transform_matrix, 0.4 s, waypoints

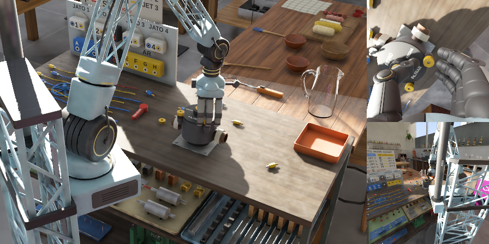R 567 144 978, 0 0 -100, -49 -87 0, 39, tips 0 -32 176, 30 29 178, 0 30 178, -30 29 178. Base. Camera -321 -1158 2010, 43 71 -56, 87 -50 4
matrix: 0.873 -0.488 -0.004 0.567 -0.488 -0.873 -0.002 0.144 -0.002 0.004 -1.000 0.978; gripper: 0.039; thumb: 0.000 -0.032 0.176; index: 0.030 0.029 0.178; middle: 0.000 0.030 0.178; ring: -0.030 0.029 0.178
base: 0.000 0.000 0.000

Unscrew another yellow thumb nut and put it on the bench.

matrix: 0.873 -0.487 -0.003 0.568 -0.487 -0.873 -0.002 0.144 -0.001 0.003 -1.000 0.972; gripper: 0.021; thumb: 0.000 -0.022 0.176; index: 0.030 0.020 0.178; middle: 0.000 0.024 0.178; ring: -0.030 0.020 0.178
